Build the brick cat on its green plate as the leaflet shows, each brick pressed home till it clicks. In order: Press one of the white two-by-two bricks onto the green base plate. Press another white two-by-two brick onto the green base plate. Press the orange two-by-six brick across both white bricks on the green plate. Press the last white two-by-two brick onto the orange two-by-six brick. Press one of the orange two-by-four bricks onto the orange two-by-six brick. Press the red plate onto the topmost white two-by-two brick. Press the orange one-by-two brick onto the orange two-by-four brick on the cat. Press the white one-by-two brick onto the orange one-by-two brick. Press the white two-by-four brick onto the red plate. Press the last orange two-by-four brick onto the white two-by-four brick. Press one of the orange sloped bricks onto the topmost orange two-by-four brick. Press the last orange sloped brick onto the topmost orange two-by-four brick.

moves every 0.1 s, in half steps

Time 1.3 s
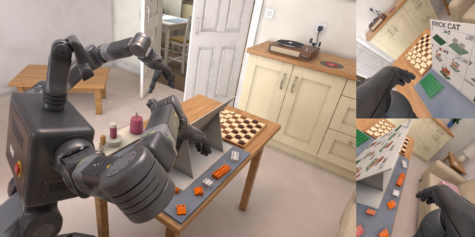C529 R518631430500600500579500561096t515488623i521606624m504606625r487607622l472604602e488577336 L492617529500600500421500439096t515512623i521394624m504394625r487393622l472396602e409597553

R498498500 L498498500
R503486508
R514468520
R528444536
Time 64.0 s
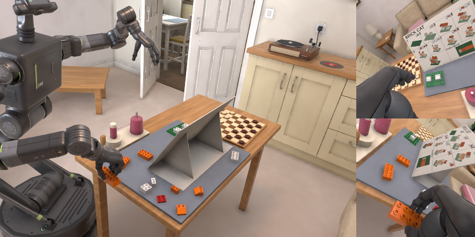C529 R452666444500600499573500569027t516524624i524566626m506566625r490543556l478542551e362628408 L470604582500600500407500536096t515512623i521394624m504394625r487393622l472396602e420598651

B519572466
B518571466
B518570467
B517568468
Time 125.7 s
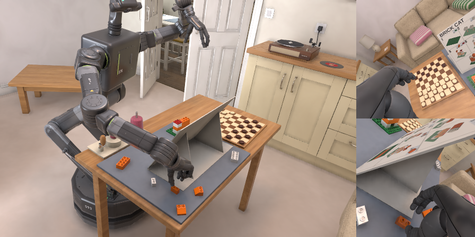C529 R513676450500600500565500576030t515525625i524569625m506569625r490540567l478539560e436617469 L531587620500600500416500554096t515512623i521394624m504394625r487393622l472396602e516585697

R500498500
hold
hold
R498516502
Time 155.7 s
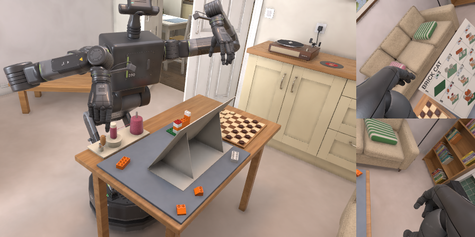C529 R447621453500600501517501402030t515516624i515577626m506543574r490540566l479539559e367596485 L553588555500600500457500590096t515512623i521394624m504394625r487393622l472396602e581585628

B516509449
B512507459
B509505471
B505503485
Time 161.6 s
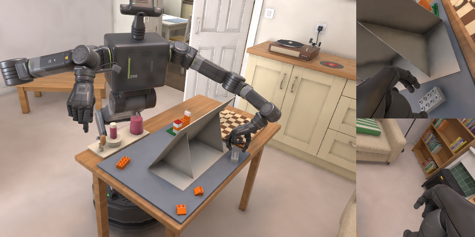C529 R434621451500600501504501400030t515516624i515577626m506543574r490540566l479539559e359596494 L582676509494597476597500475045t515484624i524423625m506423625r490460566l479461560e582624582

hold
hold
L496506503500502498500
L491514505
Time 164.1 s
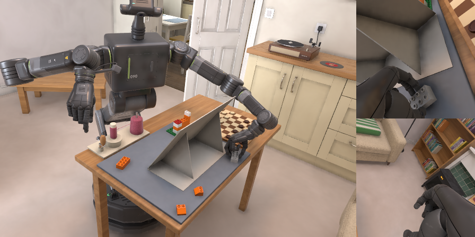C529 R434621451500600501504501400030t515516624i515577626m506543574r490540566l479539559e359596494 L582686510494597477597500474027t515475624i524433626m506433625r490460564l479461558e580628581

L500482502i499506498m500506498r500500497l501499497
L500456502500502500500r500500497
L500422500500504500500r500500497l501500498e514466502
L498398502500506500500r500500497l500500498e516456500
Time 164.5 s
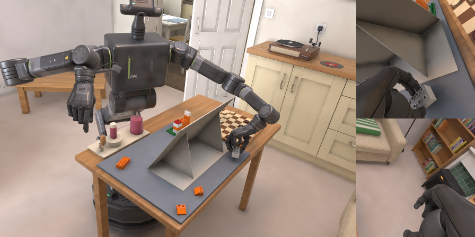C529 R434621451500600501504501400030t515516624i515577626m506543574r490540566l479539559e359596494 L582676510494597477596499473027t515475624i523433625m507433625r490460560l479460555e582625582

L498380502500506500500e516450498
L498376502500506500500i500506499r500499497l500500498e513452496
L496374501500506500500e508452489
L496376501500506500500l500499498e506448487
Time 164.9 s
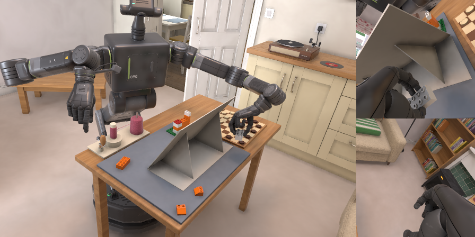C529 R434621451500600501504501400030t515516624i515577626m506543574r490540566l479539559e359596494 L581652510493597477595499469027t515475624i524433625m507433625r491459557l479460553e585616581

L496378503500506500500e506434487
L493378505502508500500r499499499e504422486
L487378506502508500500e501418490
L479380509500508502500e499420494
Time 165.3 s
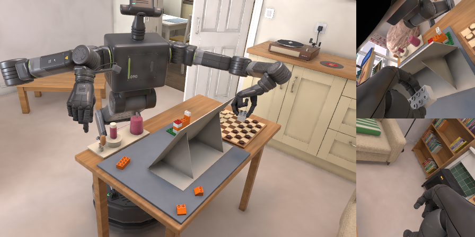C529 R434621451500600501504501400030t515516624i515577626m506543574r490540566l479539559e359596494 L579629511492597478593499464027t515475624i524433625m507433625r490459556l478459551e585601579

L461394521500510502500r500498499l500499499e501434508
L436414540500516500500e507454525
L418446558500520500500e513482538
L409470567500520500500e515500542
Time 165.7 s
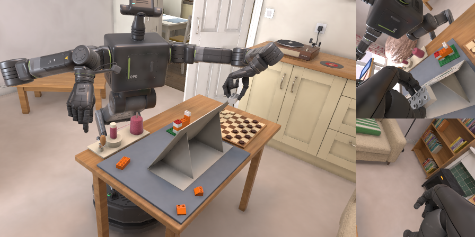C529 R434621451500600501504501400030t515516624i515577626m506543574r490540566l479539559e359596494 L569614517490597478590499456027t515475624i524433625m507433625r490457556l478458551e587592584

L406498570500518502500e516512550
L408528569500516502500e514520548
L414552567502514502500e512528546
L417564564502514502500e510530544
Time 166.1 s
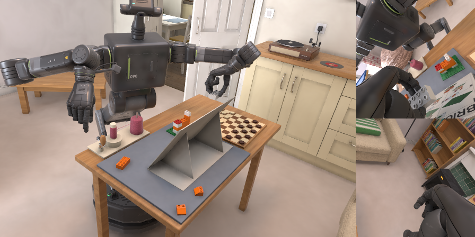C529 R434621451500600501504501400030t515516624i515577626m506543574r490540566l479539559e359596494 L549619531488597480584499445027t515475624i524433625m507433625r490457556l478458551e589595593

R500498502 L419574562502512502500
L424578559500510502500
L426580557500508502500
L428582557500508502500
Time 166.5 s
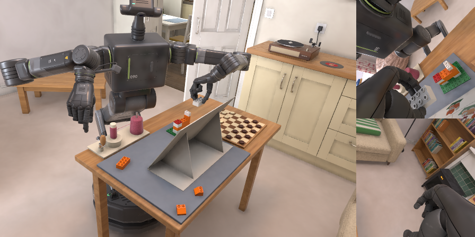C529 R434621451500600501504501400030t515516624i515577626m506543574r490540566l479539559e359596494 L534635543486597481580500440027t515475624i524433625m507433625r490457556l478458551e591601600

L430584553500508502500
L432586554500510502500
L433588552500510500500
L437588550500510500500
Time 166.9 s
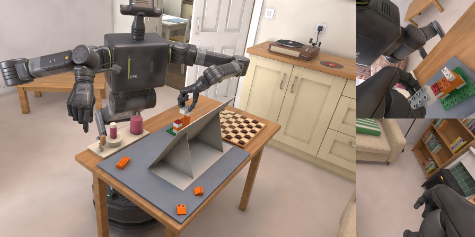C529 R434621451500600501504501400030t515516624i515577626m506543574r490540566l479539559e359596494 L521652553485597482576500435027t515475624i524433625m507433625r490457556l478458551e591608603

L448582542500510502500
L466568530500508502500t502488497
L482544516500506500500
hold
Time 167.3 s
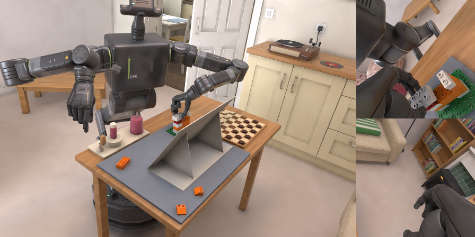C529 R434621451500600501504501400030t515516624i515577626m506543574r490540566l479539559e359596494 L515664558484597483572500431027t516475624i524433626m507433625r490457556l478458551e589615602

L498504502
hold
hold
L500506502498502502500t502481495i498510497m499510497r500500501l501500501
L500512502498504502500t503471490i498515495m499514495
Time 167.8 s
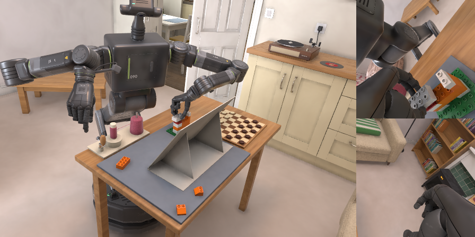C529 R434621451500600501504501400030t515516624i515577626m506543574r490540566l479539559e359596494 L514665558483597483572500430027t516475624i524433625m506433625r490457556l478458551e589615602

L500516502t503470490m499514495
L500512502
L500506502r500500499
L500502502i498515495l500500499
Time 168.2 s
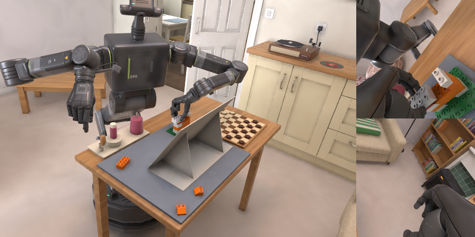C529 R434621451500600501504501400030t515516624i515577626m506543574r490540566l479539559e359596494 L514667558483597483571500429025t516475624i524434625m506434625r490457556l478458551e589616602

hold
hold
L500508502
L500514502
L500520502
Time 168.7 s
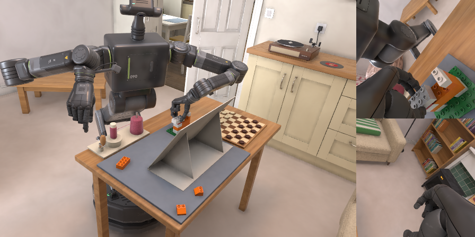C529 R434621451500600501504501400030t515516624i515577626m506543574r490540566l479539559e359596494 L514668558482597482571500430025t516475624i524434625m506434625r490457556l478458551e589617602

L500522502
hold
hold
L500510500
L500504500
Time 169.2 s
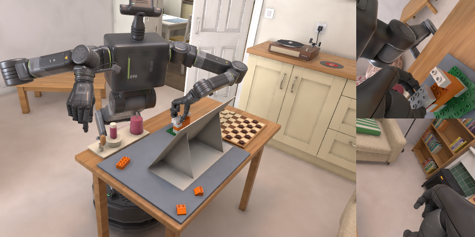C529 R434621451500600501504501400030t515516624i515577626m506543574r490540566l479539559e359596494 L514669558482597482571500430025t515475624i524435625m506435624r490457556l478458551e589617603

L500502500
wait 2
L500500500t501484496i499507498m500507498
L500498500t499500500i500501500m500501500
L500496500t500501500i500499500m500499500
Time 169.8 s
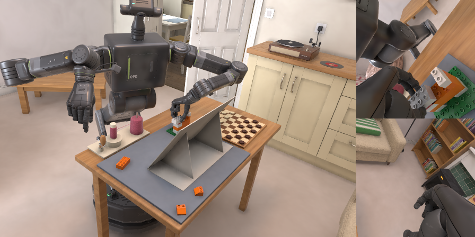C529 R434621451500600501504501400030t515516624i515577626m506543574r490540566l479539559e359596494 L514669558482597483571500430027t515476625i524434625m506434625r490457556l478458551e589617602

Lt500501500i500499500m500498500
L500496502t500501500i500498500m500498500e502490498
L500494502t500502500i500497500m500497500e502490498
L500488502t500508499i500491500m500492500r500501504l500501503
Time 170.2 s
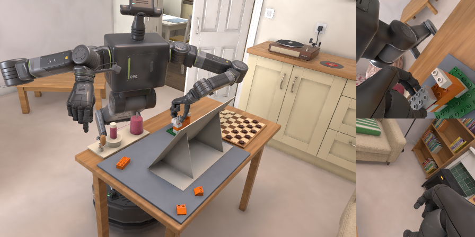C529 R434621451500600501504501400030t515516624i515577626m506543574r490540566l479539559e359596494 L514668558483597482571500430032t515478625i524432625m506432625r490457556l478458551e589616602

L500480500t500506499m500492500
L495462495t500504500r500502507l501502506
L486444484500498498500m500497500l500501503
L465434459502494498500r500500503
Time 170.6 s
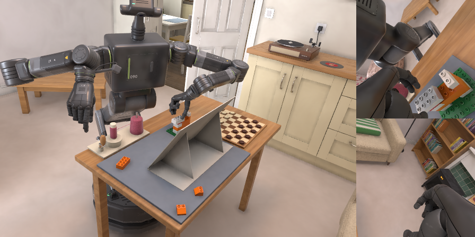C529 R434621451500600501504501400030t515516624i515577626m506543574r490540566l479539559e359596494 L513661556483597482571500430045t515484624i524423625m506424625r490459562l479460556e589614600

L446438436504492497500t500499500r500500502l500500502
L432452416507488495500r500500502e466486373
L425468411507484493500e454484371
L421484409509480493500r500500502l500500502e445488378
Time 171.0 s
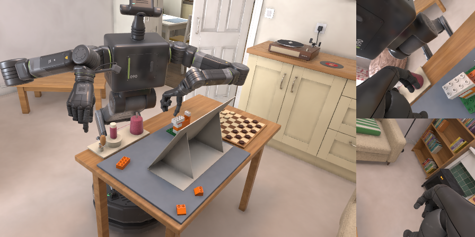C529 R434621451500600501504501400030t515516624i515577626m506543574r490540566l479539559e359596494 L502652542488598486576500435045t515484624i524423625m506423625r490459565l478460558e584611577

L419494409509478493500r500501501e437494385
L421502409511474493500e431494396
L423508409511474491500l501501501
L423516409511476493500
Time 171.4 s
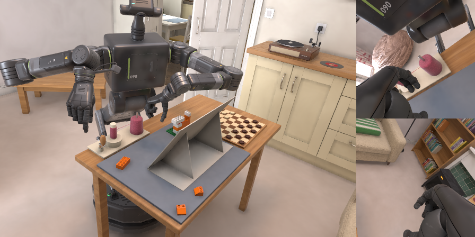C529 R434621451500600501504501400030t515516624i515577626m506543574r490540566l479539559e359596494 L486652523495600492586500449045t515484624i524423625m506423625r490460566l478461559e570610555

L425524409511478493500
L427532412509482495500e412508430
L429538410506484497500e407510437
L431546412502490498500e406516445
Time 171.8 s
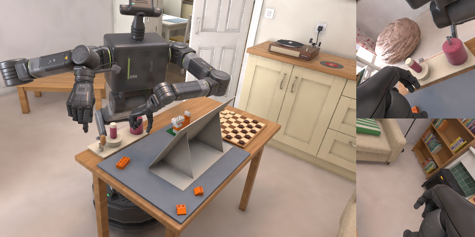C529 R434621451500600501504501400030t515516624i515577626m506543574r490540566l479539559e359596494 L471658506500600500592500460045t515484624i524423625m506423625r490460566l479461560e553611541

L434554417500494500500e403524455
L440566421
L447570428498498500500
L462568449
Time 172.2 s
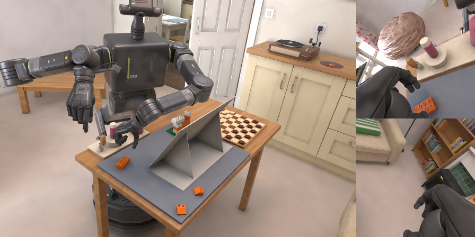C529 R434621451500600501504501400030t515516624i515577626m506543574r490540566l479539559e359596494 L459669490500600501593500463045t515484624i524423625m506423625r490460566l479461560e533616533

L480556471
L495534489
hold
hold
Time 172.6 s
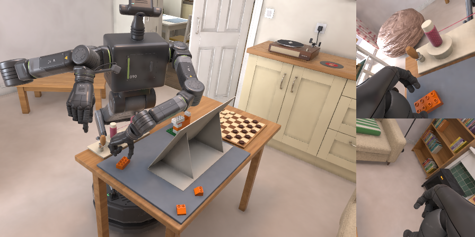C529 R434621451500600501504501400030t515516624i515577626m506543574r490540566l479539559e359596494 L456677486500600500593500463045t515484624i524423625m506423625r490460566l479461560e526620532

hold
hold
L501516504500498500500
L501534504
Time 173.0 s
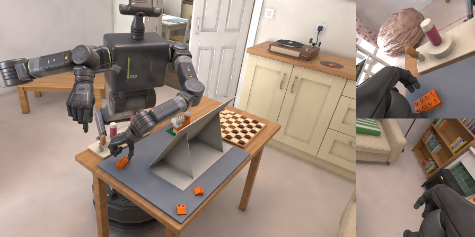C529 R434621451500600501504501400030t515516624i515577626m506543574r490540566l479539559e359596494 L456679486500600500593500464045t515484624i524423625m506423625r490460566l479461560e526621532

L501544504
L500536502500500502500
L502524502
hold
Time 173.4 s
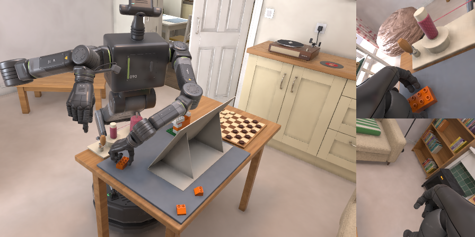C529 R434621451500600501504501400030t515516624i515577626m506543574r490540566l479539559e359596494 L456686486500600500593501464045t515484624i524423625m506423625r490460566l479461560e525625533

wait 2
Lt500497500i500502500m500503500
Lt500495500i500504500m500505500
Li500505500
Lt500496500i500504500m500505500
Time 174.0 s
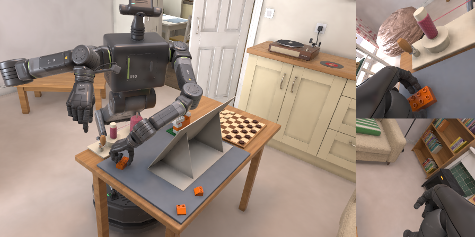C529 R434621451500600501504501400030t515516624i515577626m506543574r490540566l479539559e359596494 L456686486500600500593500464038t515480624i524427625m506427625r490460566l479461560e525625533

Lt500496500i500504500m500505500
Lt500496500i500504500m500505500
Lt500496500i500504500m500505500
Lt500496500i500504500m500505500
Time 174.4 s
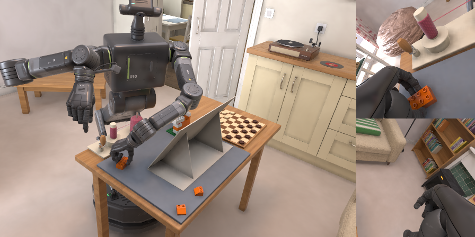C529 R434621451500600501504501400030t515516624i515577626m506543574r490540566l479539559e359596494 L456686486500600500593500464029t516476625i524432625m506432626r490460566l479461560e525625533

Lt500501500i500504500m500499500
Lt500496499i499500500m500501499
Lt500491498i499501499m500503498r500499498l500499498
Lt501486497i499503499m500506498r500500497l501500497
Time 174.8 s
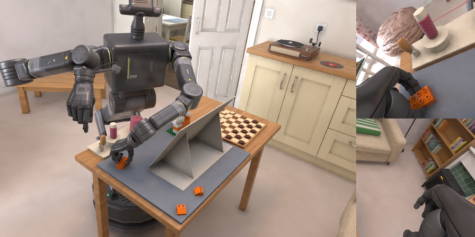C529 R434621451500600501504501400030t515516624i515577626m506543574r490540566l479539559e359596494 L456686486500600500593500464028t515475624i524432625m506432625r490460565l479461559e525625533

L501494504i499505499
L507474511t500489498m500506498r500500497l501500497e515482496
L514450520500504500500r500500497
L530428536500508500500l500500497
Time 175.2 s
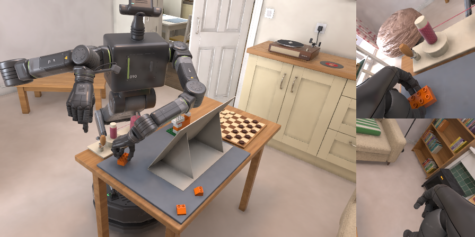C529 R434621451500600501504501400030t515516624i515577626m506543574r490540566l479539559e359596494 L458680488500600500593500462027t515475624i523432625m506433625r491460561l480461555e528623533

L542422552500512500500r500500497l500500498
L554420564500514500500
L555424570500514500500r499499497l500499498e578462522
L557430572500514500500e575462526
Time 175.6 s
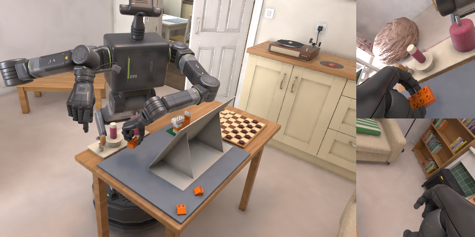C529 R434621451500600501504501400030t515516624i515577626m506543574r490540566l479539559e359596494 L468665500500600499589500454027t515475624i523432625m506433625r490460558l479460553e543616537

L559432574500516500500e571464529
L561436577502516500500r500499499l500499499e568472535
L563440577502514498500e565474541
L566446581502512498500e566476547
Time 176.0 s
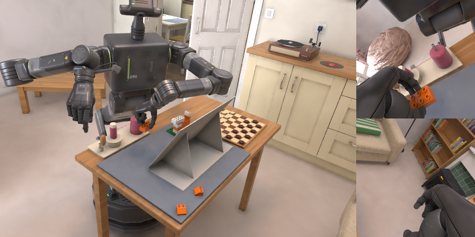C529 R434621451500600501504501400030t515516624i515577626m506543574r490540566l479539559e359596494 L480653515500600499584500446027t515475624i523432625m506433625r490459557l478459552e558610544

L566452581500510500500r500499499l500499499e566480553
L570464584502508500500e567486561
L571476586502508500500e568492569
L573490588r499498499e564498577
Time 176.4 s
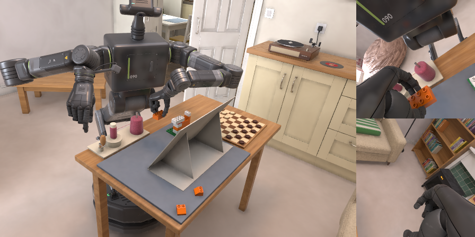C529 R434621451500600501504501400030t515516624i515577626m506543574r490540566l479539559e359596494 L493647531500600499581500441027t515475624i523432625m506433625r490458556l478458551e571607556

L571502590502506500500e561504585
L571512590500506500500e556508592
L569522590500508500500e550510595
L565536585502510498500e542516594
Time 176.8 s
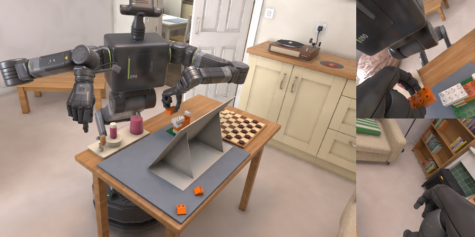C529 R434621451500600501504501400030t515516624i515577626m506543574r490540566l479539559e359596494 L507650548500600499578499438027t515475624i523432625m506433625r489457556l478458551e583608574

L558544578502512498500e533518589
L541548556502512500500e518518563
L524544533500512500500
L508526513
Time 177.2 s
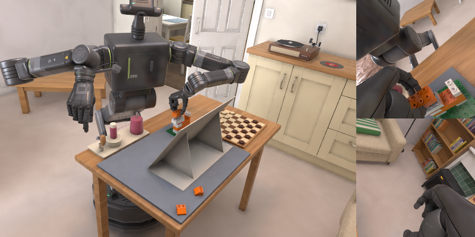C529 R434621451500600501504501400030t515516624i515577626m506543574r490540566l479539559e359596494 L514659558500600500573500432027t515475624i523432625m506433625r489457556l478458551e587611588

L503510504
hold
hold
hold
L500502500500504500500t501482495i500509498m499510497r500500501
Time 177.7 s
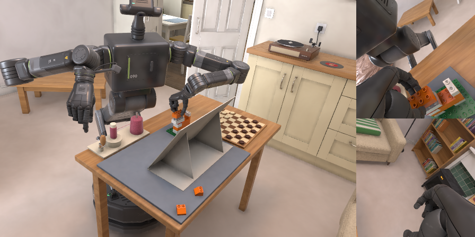C529 R434621451500600501504501400030t515516624i515577626m506543574r490540566l479539559e359596494 L514660558500600500573500431027t515475624i523432625m506433625r489457556l478458551e587612588

L500508498500506500500t503472490i499514496m499514495l500500501
L500512498500506500500t503471490m499515495
L500512500t503471489i498515495m500515494
Lr500500499l501500499
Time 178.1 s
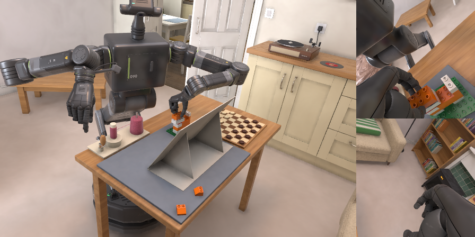C529 R434621451500600501504501400030t515516624i515577626m506543574r490540566l479539559e359596494 L514662557500600500570500429025t515474624i524433625m506433625r490457557l478458552e587613587

L500502502500500500500
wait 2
L502498502t503469488i498515495m499517493
L504500503t503468488i498516495
L504506503
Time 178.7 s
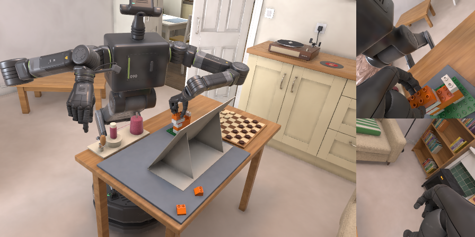C529 R434621451500600501504501400030t515516624i515577626m506543574r490540566l479539559e359596494 L515663558500600500570500429025t515474624i524433625m507433625r490457556l478458551e587613587

L502512502
L500518502
L502522502
L502526502
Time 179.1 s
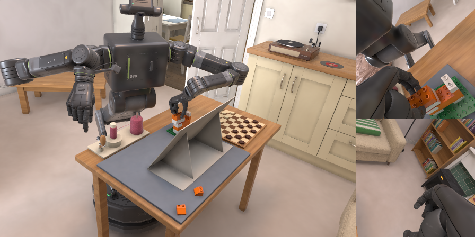C529 R434621451500600501504501400030t515516624i515577626m506543574r490540566l479539559e359596494 L515664558500600500570500429025t516474624i524434625m507434625r490457556l478458551e587614587

L502526502
L502524502
hold
L502508502
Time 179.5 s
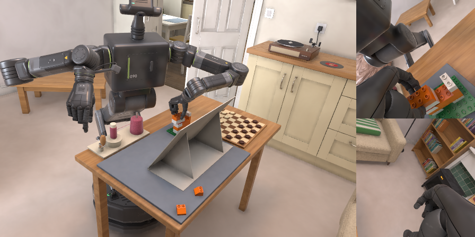C529 R434621451500600501504501400030t515516624i515577626m506543574r490540566l479539559e359596494 L514665558500600500570500429025t515474624i524434625m507434624r490457556l478458551e587615588

L502500502
L502498502
hold
hold
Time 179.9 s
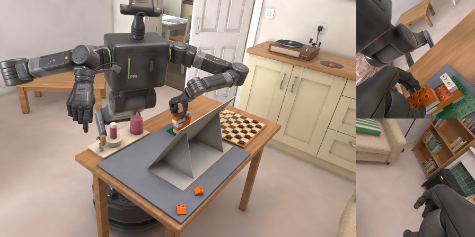C529 R434621451500600501504501400030t515516624i515577626m506543574r490540566l479539559e359596494 L515664558500600500570500429025t515474624i524434625m507434625r490457556l478458551e587615587

hold
Rt500497501i500504501m499500504
Rt500489502i503513502m499502521
Rt500479500i505523500m498523542
Rt500477498i506522498m500555545
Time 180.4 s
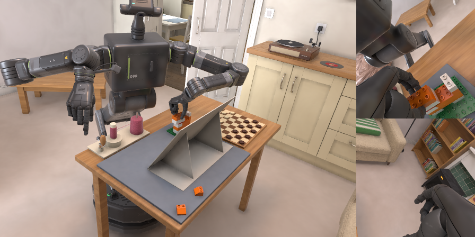C529 R434621451500600501504501400058t515501626i519595627m505553607r490540566l479539559e359596494 L515664558500600500570500429025t515474624i524434625m507434625r490457556l478458551e587615587

Rt500482497i506515497m501554529
Rm502537510
Rm501518500
hold
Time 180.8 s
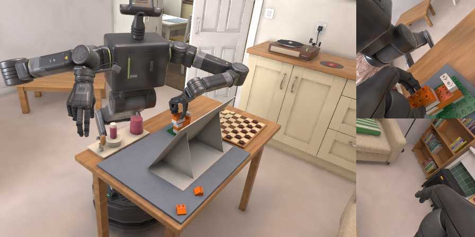C529 R434621451500600501504501400096t515488623i524605624m506603626r490540566l479539559e359596494 L515664558500600500570500429025t515474624i524434625m507434625r490457556l478458551e587615588

Rt500503501i500499500m500501499 Lt503469489i497514496m498516494
Rt500511502i500494501m500492500 Lt501484496i499507498m499508497
Rt500516501i500489501m500488500 L500502502t500501500i501500500m501500500
Rt500512500i500486500m500488500 Li501499500m501499500
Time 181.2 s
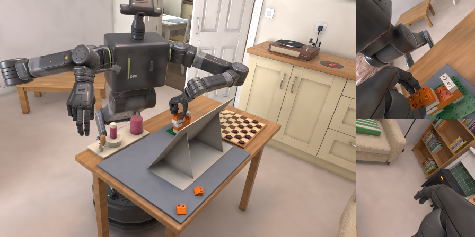C529 R434621451500600501504501400081t515500625i524597626m506595625r490540566l479539559e359596494 L515664558500600500570500429028t515476624i525433625m507433625r490457556l478458551e587615587

Rt500509500i500488500m500488500 L500500500t500501500i500498500m501498500
Rt500510500i500489500m500488500 Lt500501500i500498500m500498500
Rt500513500i500487500m500488500 L502496502t500503500i500497500m500497500
Rt500503500i500498500m500500499 L500492502t500508500i500491500m499491500r500501502l500501501
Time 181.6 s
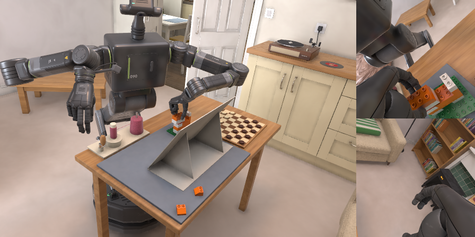C529 R434621451500600501504501400054t515513625i524581625m506581625r490540566l479539559e359596494 L515664558500600500570500429033t515478624i525430625m507430625r490457556l478458551e587615587

Rt500507500i500497500m500498500r500501498l500500499 L500486502t500507500i499492500m499492500r500502506l501502505
R497508496500496500500t500502500i500497500m500496500r500501500l500500501 L500470502500494500500t500504500i499495500r500502504l500502504
R492522483500488500500m500495501l500500501 L502450502500484500500r500503504l501502506
R486542470500480500500i500499500m500499500r500500501l500500501 L502432500500472500500r500502504
